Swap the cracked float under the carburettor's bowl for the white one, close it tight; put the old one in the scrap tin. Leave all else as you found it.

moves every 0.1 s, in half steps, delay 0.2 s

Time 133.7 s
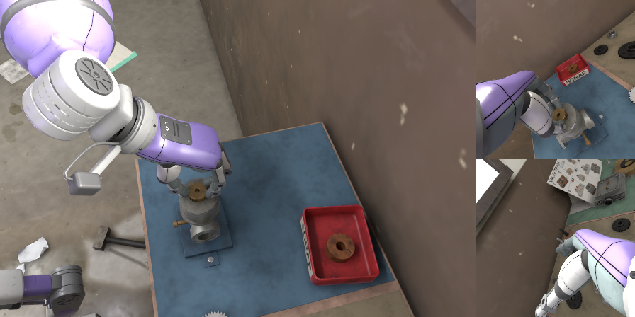C556 R505584234574529561550536422096t515488623i521606624m504606625r487607622e411579169 L486619317501600500400501501020t516472624i524436626m506438625r490460561e427565386

L498502500498600502500t500492498m500506497r500499497
L498500500498598500500
L498500500498598502500e518570506
L498500502498598502500r500499499
L498500502500600502500
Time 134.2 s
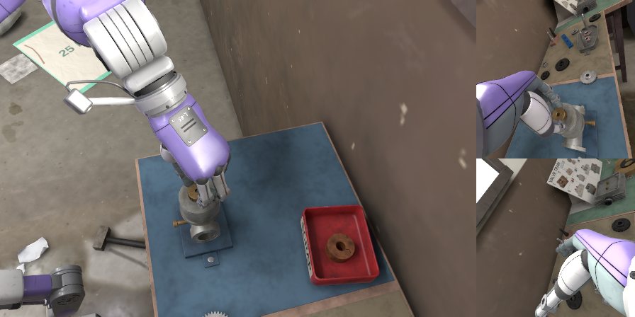C556 R505584234574529561550536422096t515488623i521606624m504606625r487607622e411579169 L486619317501600500441500580020t515472624i524436626m506437625r490459557e426580394

L496500502500606502500
L496500502500606504500e556520434
L496500502500608504500
L496500502502610502500e560490406
L498500502502596502500t501495499i499506498m500505498r500499500
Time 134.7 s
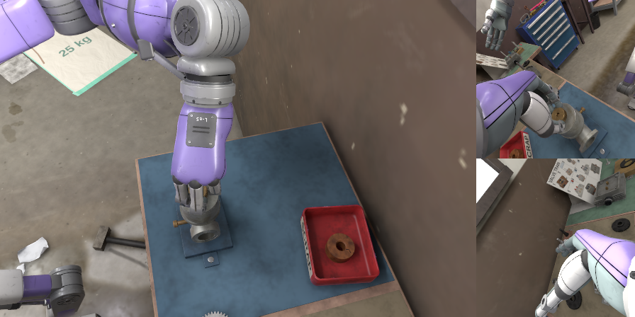C556 R505584234574529561550536422096t515488623i521606624m504606625r487607622e411578169 L486619317501600499520501598020t514471624i524436626m506437625r490458556e436588384

L498498502502560502500t501499500i500501500m500501500r500499500
Lt501500500i500499500m500499500r500501500
L498500504t500501500i500498500m500498500r500501500
L498502504502484502500t500501500i500497500m500498500
L498502502500446502500t500502500i500497500m500498500e476498552
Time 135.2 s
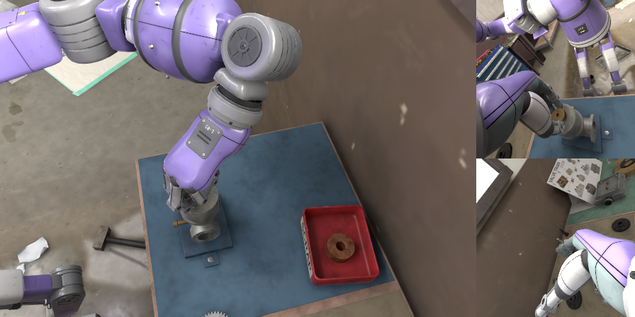C556 R505584234574529561550536422096t515488623i521606624m504606625r487607622e411579169 L486619317500600499569500572023t514473624i524435626m505435626r490458556e445587368

L498502502500410500500t501504500i500493500m500495500r500501502
L498500502500394500500t501503500i500495499m501494499r500501505
L498500500498390500500i500498499r500501505e436488586
L500498498498390500500m501499500r500501506
L500498498498392500500r500501505
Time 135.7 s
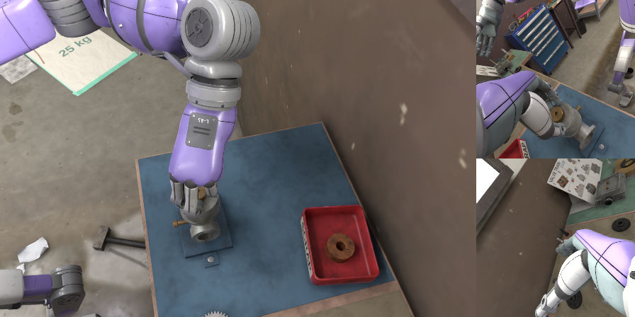C556 R505584234574529561550536422096t515488623i521606624m504606625r487607622e411579169 L486619318500600501503499600033t515476624i524429625m506428625r490459560e434586386

L498500498498398500500r500500504e452452536
L498498498498400500500
L498498498498404500500
L500500498498402498500
L500500498498400498500
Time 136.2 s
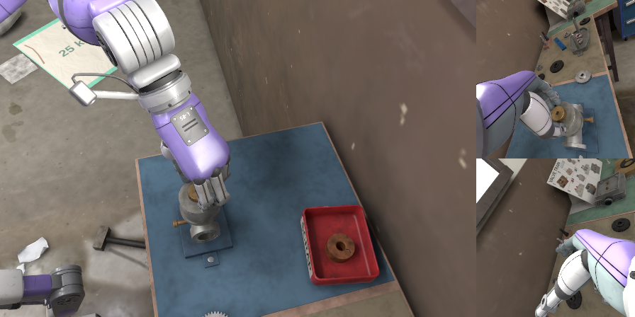C556 R505584234574529561550536422096t515488623i521606624m504606625r487607622e411579169 L486619317500600501421499562033t515477624i524429625m507429625r490460566e424574394

L500500498498396500500e522444448
L500500498500392500500
L502498500500390500500
L502498500500392500500e544464408
L500500500502394500500t500499500i499501500m500502500
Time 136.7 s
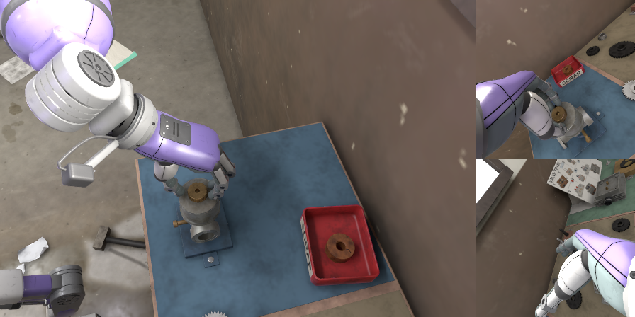C556 R505584234574529561550536422096t515488623i521606624m504606625r487607622e411579169 L486619317501600499404500472033t515477624i524429625m507429625r490460566e430561380

L500500498502392500500t500496500i499504500m500505500e540484404
L500502498500394502500
L498500498500426502500t500496500i500504500m500505500
L498500498500466502500t501501500i500504500m500505500
Li500504500m500505500
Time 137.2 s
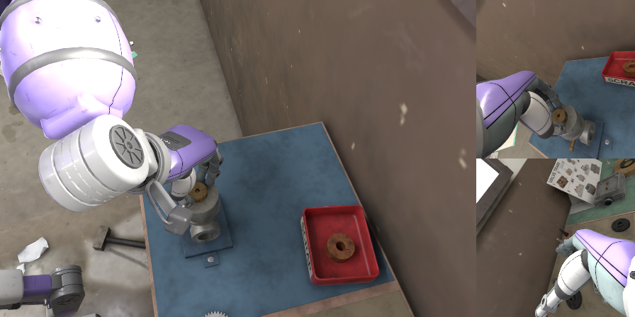C556 R505584234574529561550536422096t515488623i521606624m504606625r487607622e411579169 L486619317501600500460501408026t514474624i523433625m507434625r490460566e439558359

L500502500500504502500i500504500m500505500
L500502500500536500500i500504500m500505500e488492522
L500502498500572500500t501496500i500501500m500501499
L498500498500590500500t501491499i500502499m499503498r500500498
L500500498500596500500t501488497i499504498m499504497r500500497e466510582
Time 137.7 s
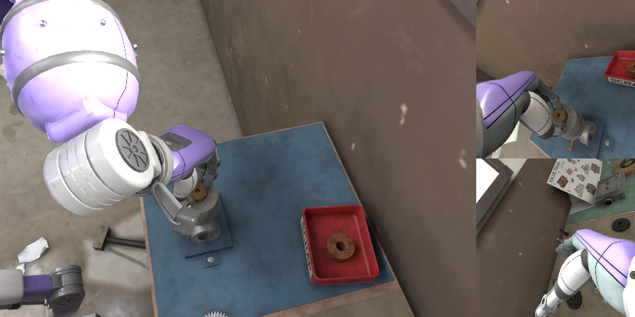C556 R505584234574529561550536422096t515488623i521606624m504606625r487607622e411579169 L486619317501600500442501419023t515476624i524437626m507439626r490460566e437557363

L500500500500596500500i499506498m500506498
L500500500500596502500t500492498i499507498m500506498r500500497
L498500498500594502500t499494499i499506499m500505499r500500497e462534576
L498500498498594500500t499493499i499507499m500506498
L498500498498564500500t499492498i499508498r500500497
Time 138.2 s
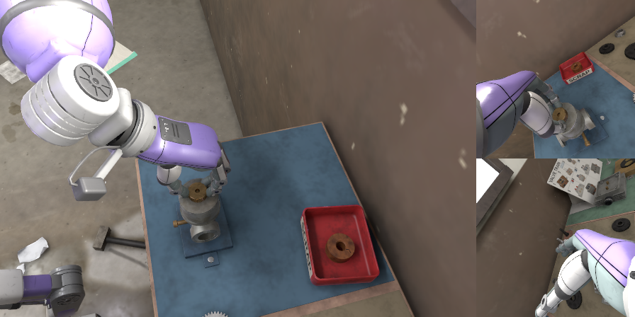C556 R505584234574529561550536422096t515488623i521606624m504606625r487607622e411579169 L486619317500600501401500485020t516472624i524436625m506439625r490459562e430562380

L498500500498528500500t499491498m500508497
Lm500507497r500499497
hold
Lt498492498i499507498m500505498
L496500496500496502500t499497499i500503499m500502499r500500501
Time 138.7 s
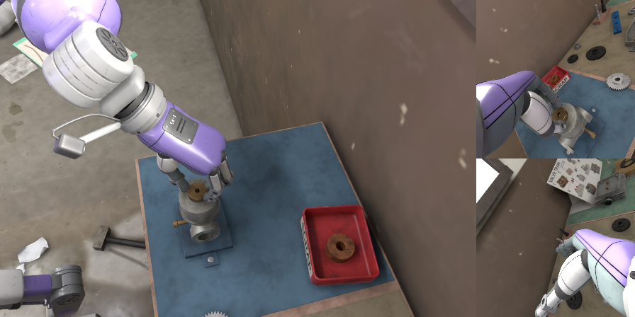C556 R505584234574529561550536422096t515488623i521606624m504606625r487607622e411579169 L486619317501600499403501523020t516472624i523436626m506439625r490459557e425568390

L496500494500492502500t500501500i500499500m500499500r500501501
L496500494500492502500t500501500i500499500m500499500
L496500496500492502500t500502500i500498500m500499500
Lt500502500i500498500m500499500
L498502496500496502500t500505500i500495500m500496500r500500501
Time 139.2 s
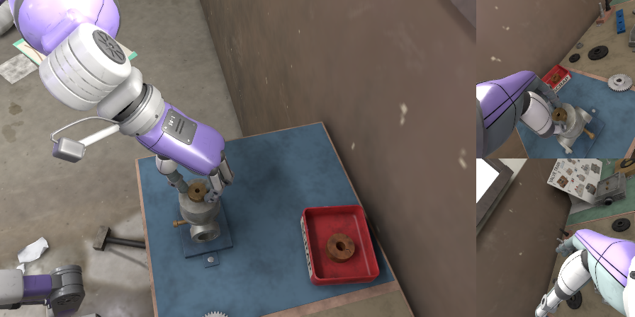C556 R505584234574529561550536422096t515488623i521606624m504606625r487607622e411579169 L486619317501600499402501518024t516474624i524434626m506437626r490459558e425567389

Lt500503500m500492499r500500504
Lt499501500i500498500m501492499r500501505
Lt499498500i500504499m500501499r500500507
L500500502500496500500t499494500i500507499m500504500
Li500506500
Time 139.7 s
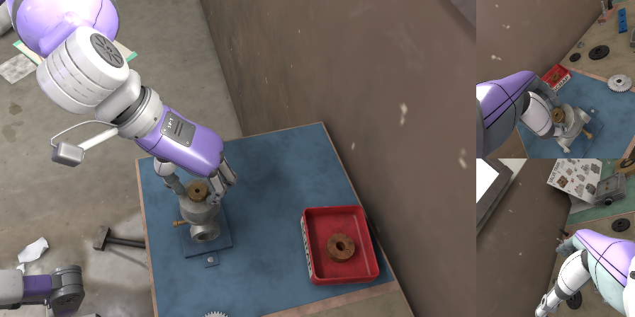C556 R505584234574529561550536422096t515488623i521606624m504606625r487607622e411579169 L486619316500600499401500517032t515477624i524430626m506429625r490460563e426567388

L500502500t500495500i500504500m500504500
L500502500502502500500t500496500i500499500m500505500
Lt500501500
L500500500500502500500t501493498i499506499m500503499r500500499
L500502500500516500500t501483495i499511498m500507497r500500497e494504508
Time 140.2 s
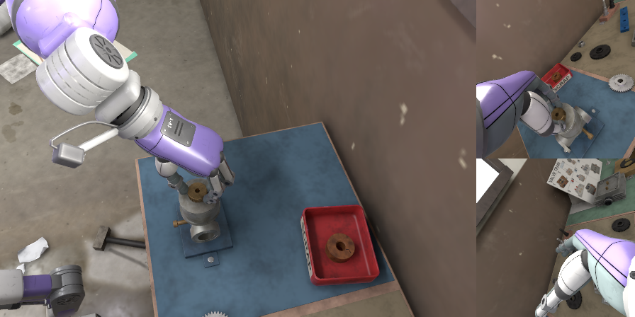C556 R505584234574529561550536422096t515488623i521606624m504606625r487607622e411579169 L486619317501600500401501516023t515472625i524434625m506435626r490460566e426567388

L500502500500536500500
L500500500500548500500t501481494i499509497m500508496r500500497
L500500500498548500500t501479493i498511496m500509496r500500497
L500500500498534500500t500476491i498513495m500510495
L500500498500514500500t500474490i498514495m500511495r500500497
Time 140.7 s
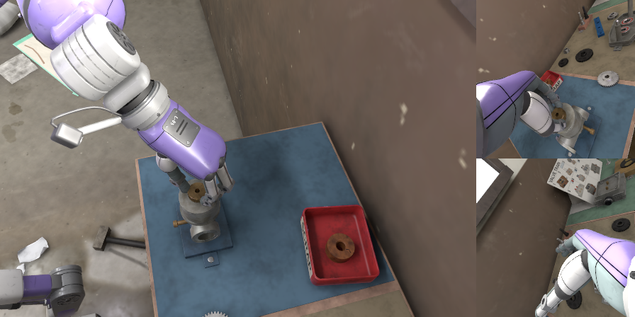C556 R505584234574529561550536422096t515488623i521606624m504606625r487607622e411579169 L486619317501600500411501545019t517470624i524436625m506436625r490459562e424571392

L500500498t499474490
Lr500499497
L500500498500502500500r500499497
L500500498500518500500e498504504
L500500498500536500500
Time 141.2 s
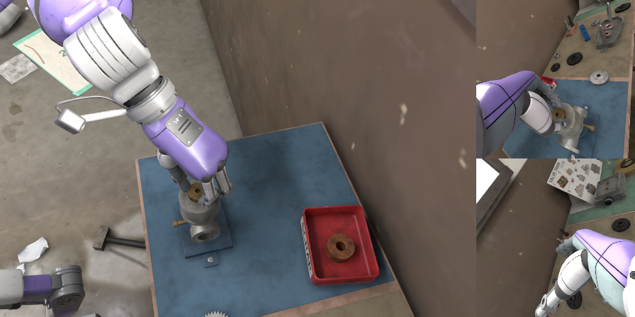C556 R505584234574529561550536422096t515488623i521606624m504606625r487607622e411579169 L486619317501600500414501551019t518470624i524437625m506436624r490459558e424572393

L500500498500532500500t498474490m499510496r500499499
L500500498500516500500
hold
hold
Lt498484495i499508498m500506498
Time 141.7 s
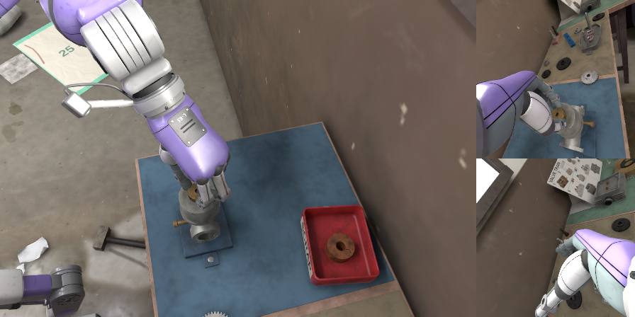C556 R505584234574529561550536422096t515488623i521606624m504606625r487607622e411579169 L486619317500600500425501566019t518470624i524436625m505437624r490457556e424575394

Lt499497500i500501500m500501500
Lt500501500i500499500m500499500
Lt500501500i500499500m500498500
Lt500501500i500498500m500498500
Lt500502500i500497500m500497500
Lt499505500i500495500m501495500r500501503
Lt498505500r500501505
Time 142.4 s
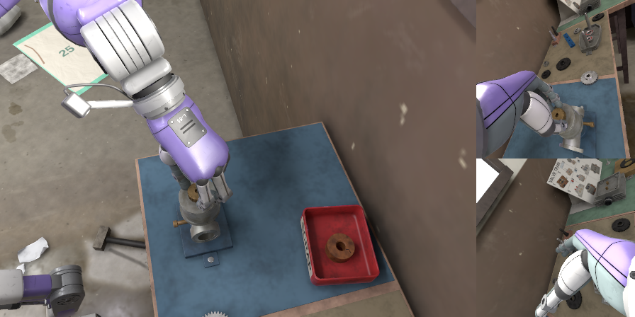C556 R505584234574529561550536422096t515488623i521606624m504606625r487607622e411579169 L486619317500600500425501566025t518473625i524434625m505434625r490457556e424575394

Lt497503500r500501505
L500500500500498500500t497496500i499504500m501502501r500501507
Lt498494500i499505500m500504501
L500500500500496500500t500494500i500505500m500504500r500501504
L500500500500498500500t500495500i500505500m500506500
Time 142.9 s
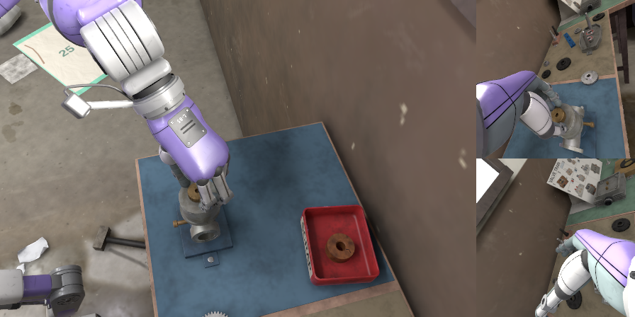C556 R505584234574529561550536422096t515488623i521606624m504606625r487607622e411579169 L486619317500600500424501565027t515474625i524433625m506432626r490459565e424574394

L500500500500506500500t500500499i500505500m500505500
L500500500500526500500t500498500i500501500m500501500
L500500500500546500500t501487496i499505498m500504497r500500499
L498500500500556500500t502475492i498510496m500509495r500500497
L500500500500554500500t502468487i498515494m499513494e518524490
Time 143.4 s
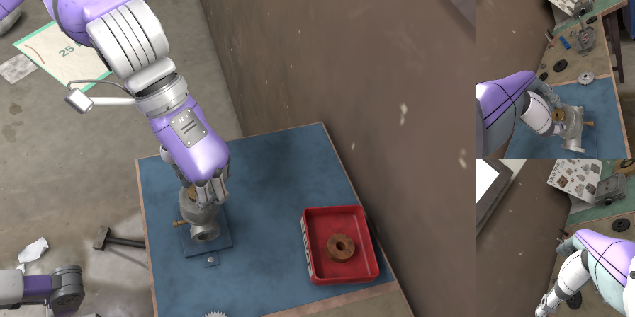C556 R505584234574529561550536422096t515488623i521606624m504606625r487607622e411579169 L486619317500600500436500577021t516472625i524436626m506436625r490460566e425578394

L500498498498536500500r500500497
Lt499470488i498516494r500500497
L498498498500502500500t498470488r500500497
Li497515495r500500497
L498498498500504500500
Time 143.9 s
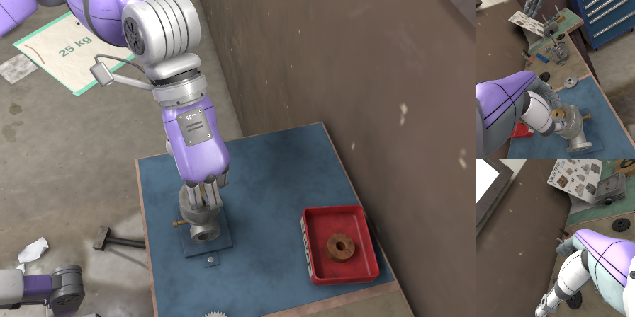C556 R505584234574529561550536422096t515488623i521606624m504606625r487607622e411579169 L486619317500600499458501591018t519470624i524437625m505437624r490460561e427581393

L498498498500520500500t497471488r500499497
L500498498500534500500
L500498498500526500500
Lt495471488i498516494r500499499
L498498496
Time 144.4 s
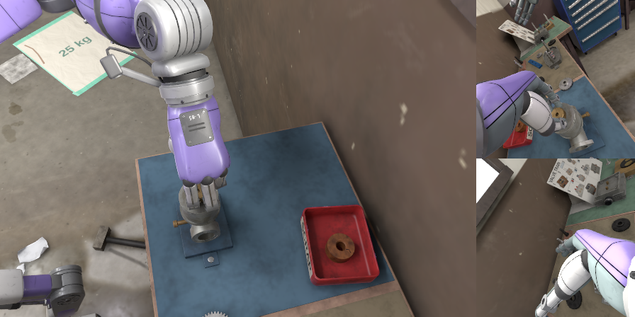C556 R505584234574529561550536422096t515488623i521606624m504606625r487607622e411579169 L486619317500600499472501596018t519469624i524436625m504438624r490459557e429583391

hold
Lt496478492i498512496m501509496r500499499
Lt498492498i499504499m501503499r499500500
Lt500501500i500499500m500499500r500501500
L498500498t500501500i500498500m500499500r500501501
Lt499501500i500498500m500498500
L500500500t499501500i500497500m500498500
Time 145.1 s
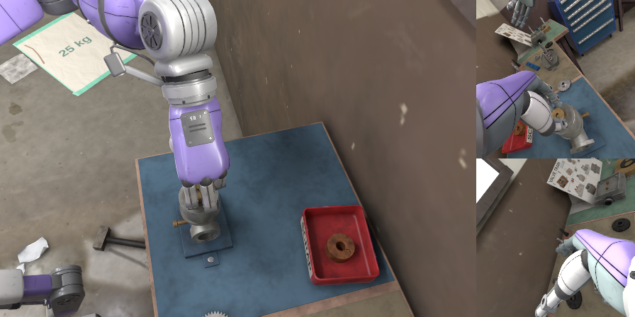C556 R505584234574529561550536422096t515488623i521606624m504606625r487607622e411579169 L486619317500600499474501597021t520472625i524436625m505437625r490458557e430584391

Lt499505499i500495500m500494500r500500501
Lt497505499m501494500r500501505
Lt496504500m501496501r500501506
L500498500t497503500i500497500m501497500r500501506
L500482500t498507500i500492500m501492500r500500504
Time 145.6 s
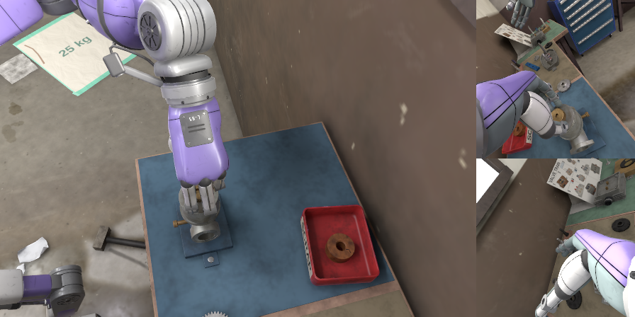C556 R505584234574529561550536422096t515488623i521606624m504606625r487607622e411579169 L486619317500600499474501597032t518477624i524430625m505430625r490459560e430584391

L500464500t499512500i500487500m501487500
L496452504500500498500t499516500i500484500m500484500r500500502e492470500
L488452510498500496500i500488500r500500501e488474506
L478454522490500490500t500507500m500494500e468494530
L466458532482500482500e448510550
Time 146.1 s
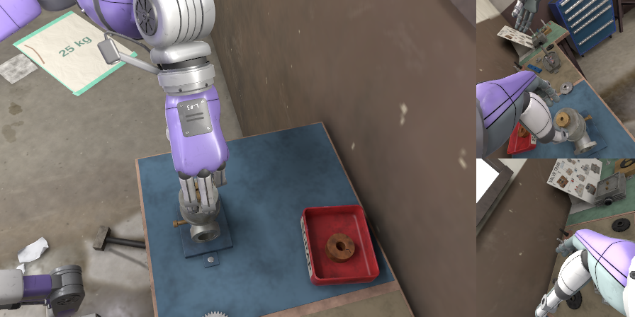C556 R505584234574529561550536422096t515488623i521606624m504606625r487607622e411579169 L485611317501600499474501597062t515491624i524415625m506415625r490460566e428579391

L456464542478500478500e426518564
L450466548478500476500
L448466550478500476500
L450470546478500478500
L458474540480500480500
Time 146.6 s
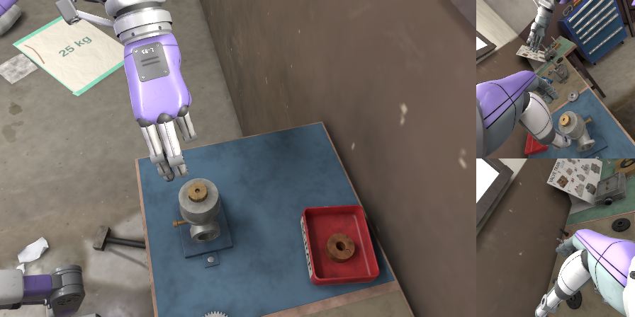C556 R505584234574529561550536422096t515488623i521606624m504606625r487607622e411579169 L476601326519597483476522595070t515496624i524411625m506411625r490460566e409584406

L464478536482500484500
L474484526486500488500
L482490518490500492500
L490496510
hold
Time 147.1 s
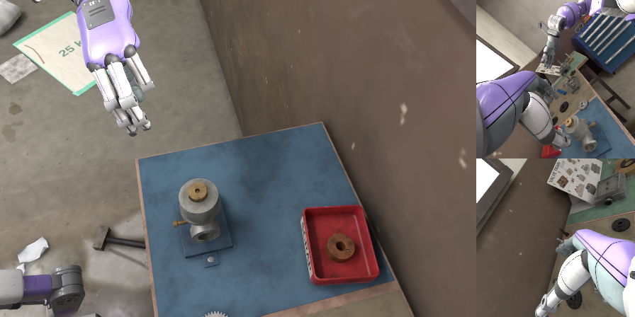C556 R505584234574529561550536422096t515488623i521606624m504606625r487607622e411579169 L467594335534588468481540590070t515496624i524411625m506411625r490460566e393590413

hold
hold
hold
hold
hold
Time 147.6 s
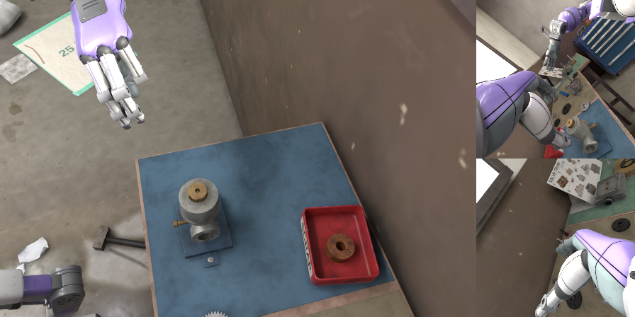C556 R505584234574529561550536422096t515488623i521606624m504606625r487607622e411579169 L466594336535588467481541589070t515496624i524411625m506411625r490460566e392590413

hold
hold
hold
hold
hold
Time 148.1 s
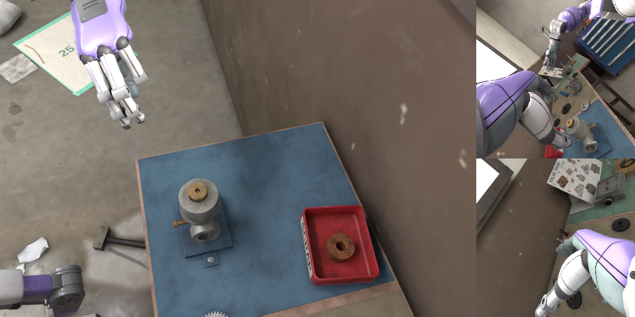C556 R505584234574529561550536422096t515488623i521606624m504606625r487607622e411579169 L466594336535588467481541589070t515496624i524411625m506411625r490460566e392590413

done
